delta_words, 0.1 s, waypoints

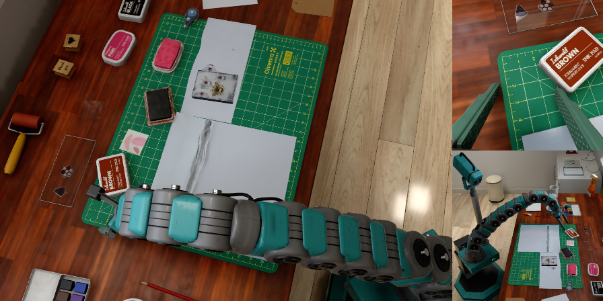R -289 1023 292, -45 86 25, 53 2 85, 80. Camera 1794, -4 92 39, 100 4 0

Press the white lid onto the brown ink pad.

R left 2 away 16 cw 1
